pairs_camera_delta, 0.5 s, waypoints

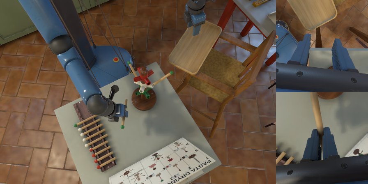R -64 102 971, 37 24 89, 93 -5 -37, 10. L 256 -295 983, 15 36 92, 33 86 -40, 44. Base. Camera 1859, -3 -38 -93

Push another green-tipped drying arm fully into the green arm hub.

R: position x=+118 y=-7 z=-36 rotation rx=-12.4 ry=-0.8 rz=-29.9 grip=-2 | L: position x=+0 y=+0 z=+0 | base forward=+0 left=+0 turn_left=+0.0
